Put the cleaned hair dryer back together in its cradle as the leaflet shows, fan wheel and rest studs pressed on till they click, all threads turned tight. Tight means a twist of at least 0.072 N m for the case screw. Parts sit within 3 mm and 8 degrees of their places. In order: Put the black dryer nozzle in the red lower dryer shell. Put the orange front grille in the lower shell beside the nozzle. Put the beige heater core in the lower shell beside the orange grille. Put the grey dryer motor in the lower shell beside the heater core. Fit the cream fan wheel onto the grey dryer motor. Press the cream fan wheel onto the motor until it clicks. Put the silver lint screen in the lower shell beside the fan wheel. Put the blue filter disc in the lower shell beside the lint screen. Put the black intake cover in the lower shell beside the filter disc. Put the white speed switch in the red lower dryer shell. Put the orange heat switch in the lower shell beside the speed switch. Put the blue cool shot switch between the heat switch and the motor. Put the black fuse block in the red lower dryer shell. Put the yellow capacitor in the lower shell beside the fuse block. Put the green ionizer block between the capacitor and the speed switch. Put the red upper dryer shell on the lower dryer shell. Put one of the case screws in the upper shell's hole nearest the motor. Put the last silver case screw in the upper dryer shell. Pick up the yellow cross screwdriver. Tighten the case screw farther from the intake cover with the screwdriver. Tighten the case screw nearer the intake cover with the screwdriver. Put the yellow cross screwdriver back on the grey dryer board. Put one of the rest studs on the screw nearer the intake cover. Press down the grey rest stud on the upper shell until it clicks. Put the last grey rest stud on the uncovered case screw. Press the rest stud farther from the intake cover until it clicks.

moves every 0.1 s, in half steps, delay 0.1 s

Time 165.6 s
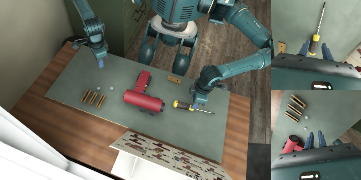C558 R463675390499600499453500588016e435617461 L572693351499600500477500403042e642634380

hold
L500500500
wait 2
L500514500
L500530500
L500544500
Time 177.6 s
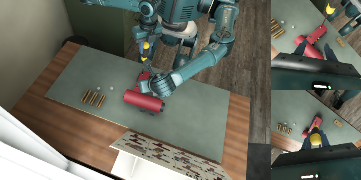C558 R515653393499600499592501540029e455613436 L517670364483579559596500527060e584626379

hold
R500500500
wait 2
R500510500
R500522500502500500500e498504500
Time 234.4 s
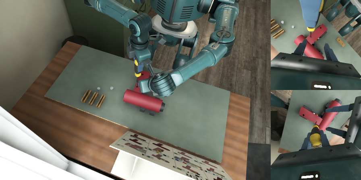C558 R507658373500600500527499404028e460613432 L517670364483579559596500527060e584626379

R500508500500622500500
R500508500500620502500
R500508500500620502500
R500508500498620500500e501482506
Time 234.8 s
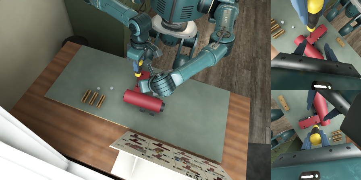C558 R507658374500600499443499418028e460611433 L517670364483579559596500527060e584626379

R500508500498620500500e503480505
R500508500500620500500e503482505
R500508498500622502500
R500508498500622502500
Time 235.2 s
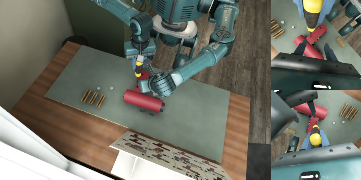C558 R507658374499600498401499490028e461607434 L517670364483579559596500527060e584626379

R500508498500620502500
R500508498499620502500
R500506498499622502500
R500506498500622502500
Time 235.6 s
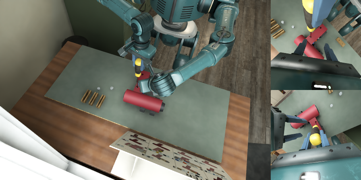C558 R507658374498600498428500569028e462603434 L517670364483579559596500527060e584626379

R497506497500620500500
R498506499500620502500e514476505
R500506498500612502500
R500506498500574502500
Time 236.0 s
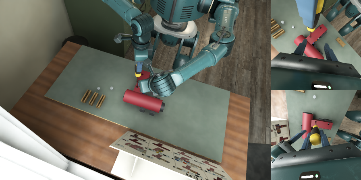C558 R507658373498600499507501600028e464599435 L517670364483579559596500527060e584626379

hold
hold
hold
R498498500
R500492500
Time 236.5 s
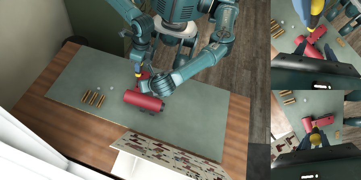C558 R507658373498600500538501592028e466597435 L517670364483579559596500527060e584626379

R500484500
R500482500
R500488500500490500500
R500496500500474500500
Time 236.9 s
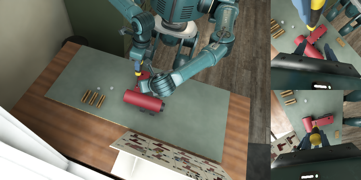C558 R507655373497600500537501593028e466596435 L517670364483579559596500527060e584626379

R500500502500438500500
R500500502500404500500
R500500502500388500500
R500500500500382500500
